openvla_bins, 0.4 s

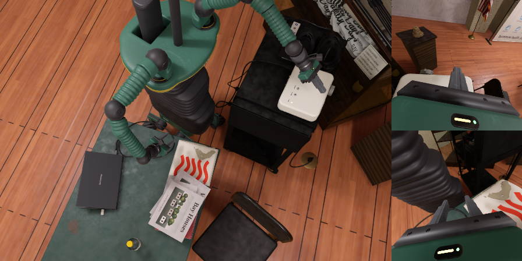R -147 41 1765, 45 -37 81, 79 59 -17, 48. L 606 -193 1463, 64 68 35, -62 73 -29, 0. Base. Camera 1819, -1 -36 -93

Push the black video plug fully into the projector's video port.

53 150 170 120 121 94 111 128 128 128 128 128 128 0 128 128 128
